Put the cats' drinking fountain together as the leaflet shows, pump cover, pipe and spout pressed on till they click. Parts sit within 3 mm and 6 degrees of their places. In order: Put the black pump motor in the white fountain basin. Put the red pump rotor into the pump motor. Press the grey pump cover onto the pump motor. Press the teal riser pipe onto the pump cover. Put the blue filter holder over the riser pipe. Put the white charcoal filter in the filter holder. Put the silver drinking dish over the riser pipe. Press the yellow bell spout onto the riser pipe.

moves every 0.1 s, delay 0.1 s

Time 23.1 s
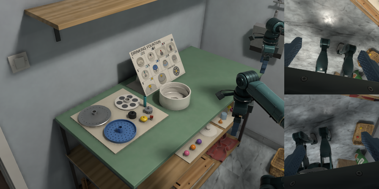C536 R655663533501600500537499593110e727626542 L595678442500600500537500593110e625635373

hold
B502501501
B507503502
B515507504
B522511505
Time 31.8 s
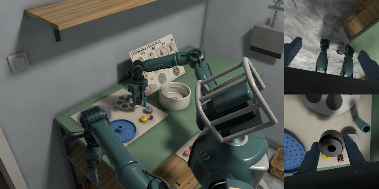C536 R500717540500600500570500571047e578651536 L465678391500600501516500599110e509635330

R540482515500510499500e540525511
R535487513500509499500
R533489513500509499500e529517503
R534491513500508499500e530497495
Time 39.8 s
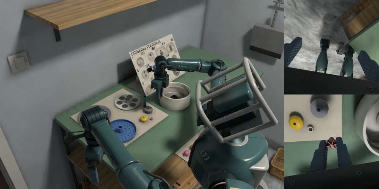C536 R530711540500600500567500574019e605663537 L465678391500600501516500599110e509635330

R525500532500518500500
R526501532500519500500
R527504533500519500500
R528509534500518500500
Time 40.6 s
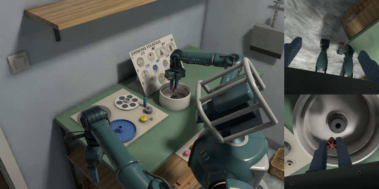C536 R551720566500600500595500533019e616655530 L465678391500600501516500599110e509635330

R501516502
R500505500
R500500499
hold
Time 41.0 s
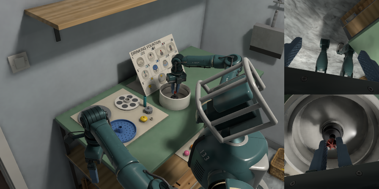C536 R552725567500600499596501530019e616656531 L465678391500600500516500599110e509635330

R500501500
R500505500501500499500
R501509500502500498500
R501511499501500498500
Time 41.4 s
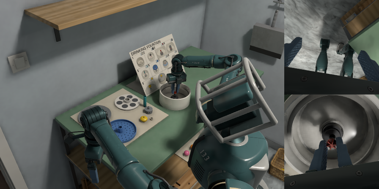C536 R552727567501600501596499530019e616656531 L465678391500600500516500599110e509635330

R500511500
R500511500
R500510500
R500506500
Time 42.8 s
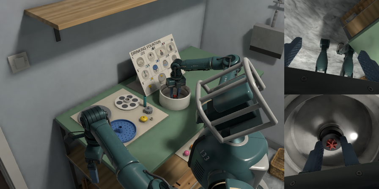C536 R552733567502600501596498530034e615657532 L465678391500600500516500599110e509635330

R497476498500498500534
R489468492500495500500
R479466486500492500500
R470472479499490500500
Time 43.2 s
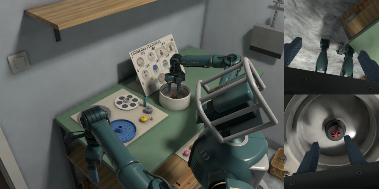C536 R547720564502600501593498536057e614656532 L465678391500600500516500599110e509635330

R465480475499489500500
R462488473500488500500
R460492473500487501500
R462497475499488501500
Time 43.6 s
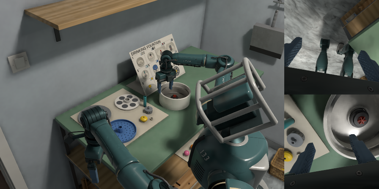C536 R529713551501600501584499554068e604663538 L465678391500600500516500599110e509635330

R466501477499490500500e465547516
R468508478499491500500e457569514
R467517477499491501500e456567506
R471524481500492501500e469537500
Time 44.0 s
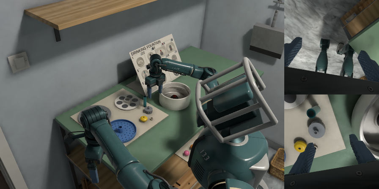C536 R516717543501600499577500564068e587688543 L465678391500600500516500599110e509634330

R481527487501493500500e486512499
R492523494500496500500
R498513498
hold
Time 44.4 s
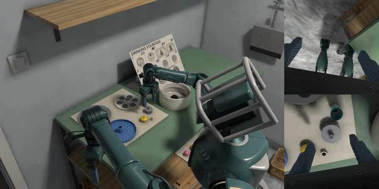C536 R511726539501600500572500569068e583691543 L465678391500600500516500599110e509634330

hold
hold
hold
R500510500500499501500
R500520500500499501495
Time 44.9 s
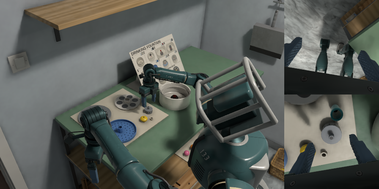C536 R511728539500600500572500569068e584690543 L465678391500600500516500599110e509634330

R500525500
R499524501500500500494
R499520500
R500514500
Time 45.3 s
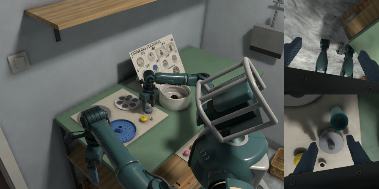C536 R511738539500600500572500570057e586690543 L465678391500600500516500599110e509634330

R500508500
hold
hold
R500500500500500500478
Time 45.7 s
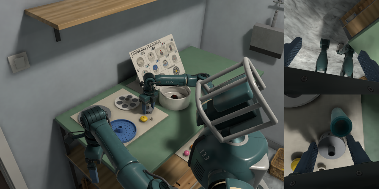C536 R511740540500600500572500570057e586690543 L465678391500600500516500599110e509634330

hold
hold
hold
hold
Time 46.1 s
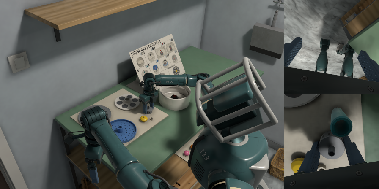C536 R511740540500600500572500570043e586690543 L465678391500600500516500599110e509634330

hold
R501488501500501500500
R502475502500502500500
R508462505500505500500
R516455510500508500500
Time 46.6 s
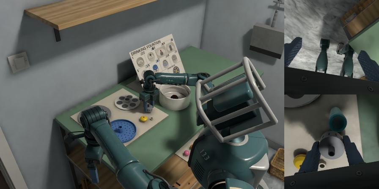C536 R512730541500600500574500567043e587688543 L465678391500600500516500599110e509634330

R526458518500511500500
R534467524500512500500e536453494
R540478528500513499500e540450488
R544486530499513499500e540455483
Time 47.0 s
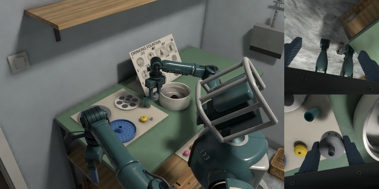C536 R526715550500600500585500553043e600669540 L465678391500600500516500599110e509635330

R545494531499513500500e537465481
R545501532500513500500
R542512530501512500500
R536523526500510499500
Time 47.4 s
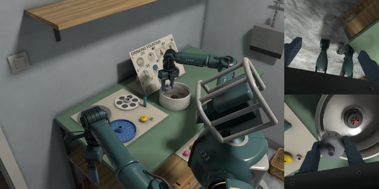C536 R546716563500600500593501535043e614658532 L465678391500600501516499599110e509635330

R523528516500506499500
R510527506501503500500
R502517501501501500500
hold
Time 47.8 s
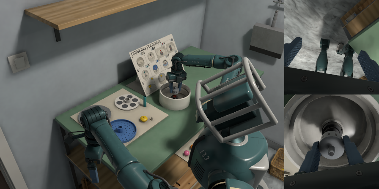C536 R552726567500600500596500530043e617658531 L465678391500600501516500599110e509635330

hold
hold
R500506500501500499500
R500512500502500499500
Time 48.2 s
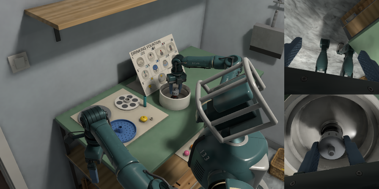C536 R552727567501600501596499530046e616658531 L465678391500600500516500599110e509635330

R499514499
R500512499
R500510500
R500509500
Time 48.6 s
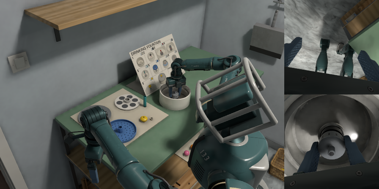C536 R552733567501600502595499530047e616658532 L465678391500600500516500599110e509635330

hold
hold
hold
R500503501
R500506501
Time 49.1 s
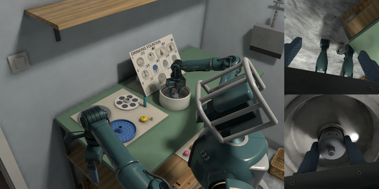C536 R552734567501600502595499530047e616659532 L465678391500600501516500599110e509635330

R500508500
R500510500
hold
hold
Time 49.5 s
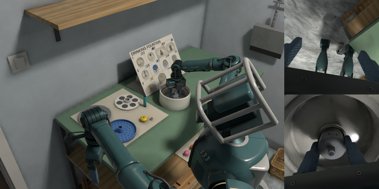C536 R552734567501600502596499529047e615659532 L465678391500600501516499599110e509635330

R500502500
R500496500
R500494500
hold
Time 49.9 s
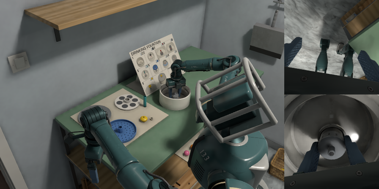C536 R552733567501600502595499530047e616658532 L465678391500600500516500599110e509635330

hold
hold
R500503500
R500505500500500500515
R500504500
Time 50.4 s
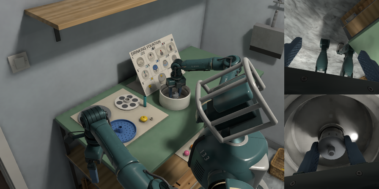C536 R552733567501600502595499530047e615658532 L465678391500600500516500599110e509635330

hold
hold
hold
hold
R500489500
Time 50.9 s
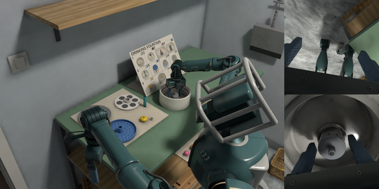C536 R552734567501600502595499530062e615658532 L465678391500600500516500599110e509635330

R499476500
R496464499500498500500
R490460496500495500476
R478465492500493500500
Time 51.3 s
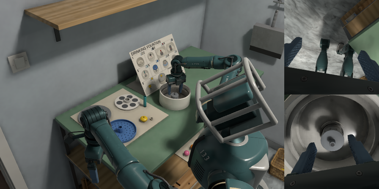C536 R551722567501600502595499532062e616657531 L465678391500600500516500599110e509635330

R467473488499490500500
R459484486499488500500e471520518
R456491486499488500500e465530520
R459497486499489500500e464535518
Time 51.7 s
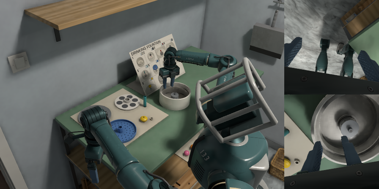C536 R536712562500600501589499546038e604664538 L465678391500600500516500599110e509635330

R463501487500490500500e460546516
R467502489500491500500e456559511
R469504490499493500500e456551506
R471504490499494500500e463530500
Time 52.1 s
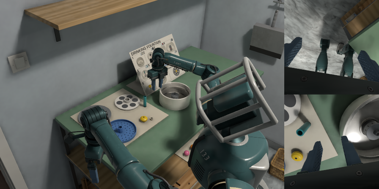C536 R520712557500600500581500558038e586686543 L465678391500600500516500599110e509635330

R471503490500493500500e470510499
R473509491501494500500
R477513493501496501500
R487510495500498500500
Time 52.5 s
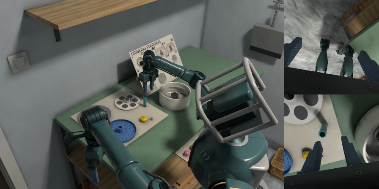C536 R507716553500600500575500566038e575690542 L465678391500600500516500599110e509635330

Re499497500
hold
hold
hold
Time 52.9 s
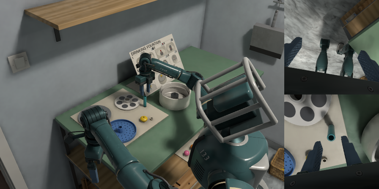C536 R506717552501600500575500566038e574690542 L465678391500600500516500599110e509635330

R500511500
R500523500500499501495
R499528501
R499527501500500500494
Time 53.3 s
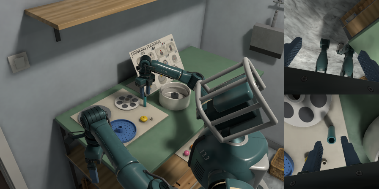C536 R506723552500600500575500567033e577690543 L465678391500600500516500599110e509635330

R499523500
R500517500
R500509500
R500503500
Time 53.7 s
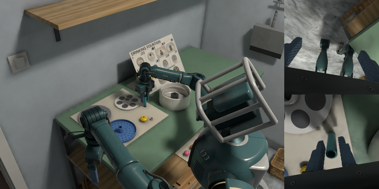C536 R506732552500600500575500567027e579691543 L465678391500600500516500599110e509635330

hold
R500500500500500500481
hold
hold
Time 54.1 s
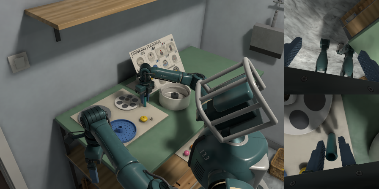C536 R506732552500600500575500567018e579691543 L465678391500600500516500599110e509635330

hold
hold
hold
R500492500
R500485500
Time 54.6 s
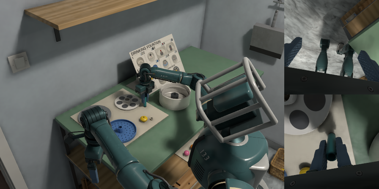C536 R506731552500600500575500567017e579691543 L465678391500600500516500599110e509635330

R501484500
R502484500500501500500
R506474502500503500500
R514462505499506500500
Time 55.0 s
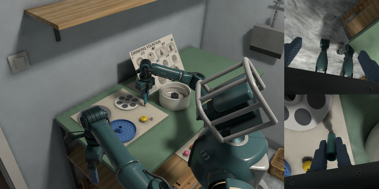C536 R507722553500600500576500565017e578690543 L465678391500600500516500599110e509635330

R526462509499509500500
R537469512500511500500
R545478515500513500500
R549486516500513500500
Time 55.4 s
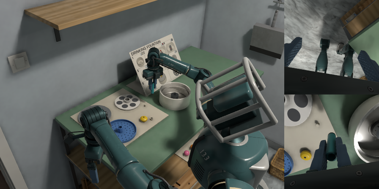C536 R522708558499600500586501552017e590681543 L465678391500600500516500599110e509635330

R550492516500512500500
R550497516499512499500
R549504517499511499500
R545511516500510500500e540483481
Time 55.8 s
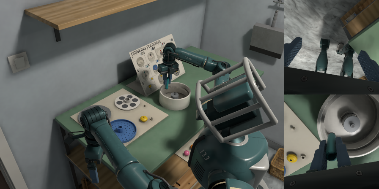C536 R544707565500600499594500535017e611668536 L465678391500600501516499599110e509635330

R531517510500506500500e526493487
R515520505500503500500
R504514502
hold
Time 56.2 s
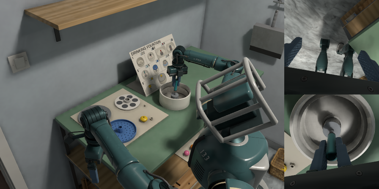C536 R552714567500600499596501530017e619666533 L465678391500600500516500599110e509635330

hold
R500500500
R500501500
R499505500501500499500
R499508500
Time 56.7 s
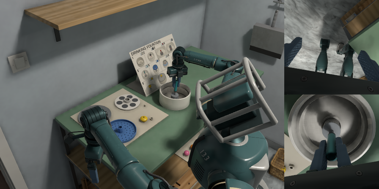C536 R552715567500600500596500530017e619666533 L465678391500600500516500599110e509635330

R499510500501500499500
R499510500
R499510500
R500509500
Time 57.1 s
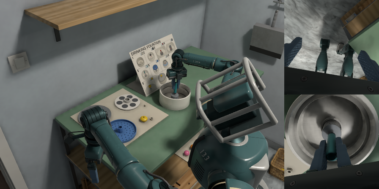C536 R552719567501600501596499530017e618666533 L465678391500600500516500599110e509635330

hold
R500502500
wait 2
R500504500
R500506500
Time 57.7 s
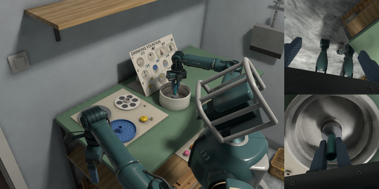C536 R552720567501600501596499530017e619666533 L465678391500600501516499599110e509635330

R500508500
R500510500
hold
hold
R500502500
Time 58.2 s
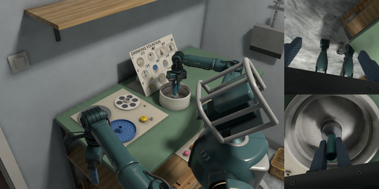C536 R552721567501600501596499529017e619666533 L465678391500600501516499599110e509635330

R500496500
R500495500
hold
hold
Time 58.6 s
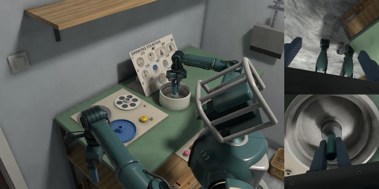C536 R552720567501600501595499530017e619665533 L465678391500600500516500599110e509635330

hold
R500502500
R500505500500500500515
hold
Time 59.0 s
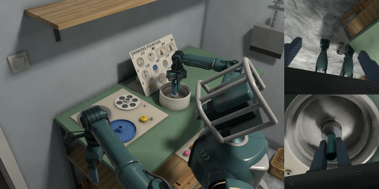C536 R552721567501600501596499530019e619665533 L465678391500600500516500599110e509635330

hold
hold
hold
hold
R500488500
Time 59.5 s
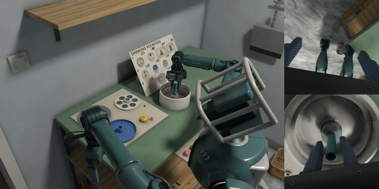C536 R552721567501600501595499530032e619665533 L465678391500600500516500599110e509635330

R500474500
R498462497500498500500
R493457493500496500515
R481471482500493500500e485496506
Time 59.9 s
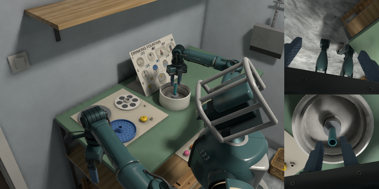C536 R550704565500600501594499533040e617665533 L465678391500600500516500599110e509635330

R468491472500491500500e481496507
R462504466499489500500
R461508465499488500500
R462510466500487500500
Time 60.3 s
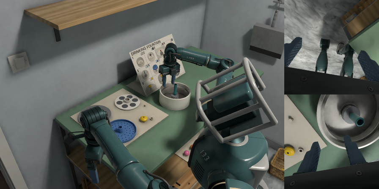C536 R533705551501600501587499549047e607667538 L465678391500600500516500599110e509635330

R463510466500486500500
R462510466499485500500
R462510466499485500500e449547508
R465510469500486501500e455530502
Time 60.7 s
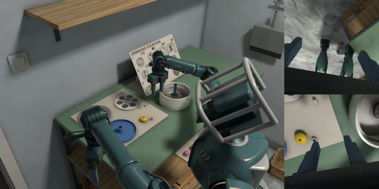C536 R519709538501600500576499565047e587685543 L465678391500600500516500599110e509634330

R467507471500487501500e461515498
R468507470500487500500e461508496
R465509468500486500500e461506494
R462510466500485501500e459505491
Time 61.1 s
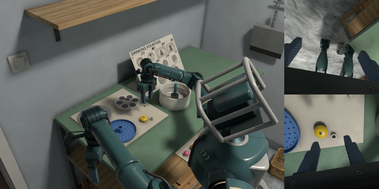C536 R502714523500600500559500581047e570689542 L465678391500600500516500599110e509635330

R461510465500485501500e460501489
R463509466499486500500e463494488
R462509466499487500500e465489487
R462510465500488501500e463485484
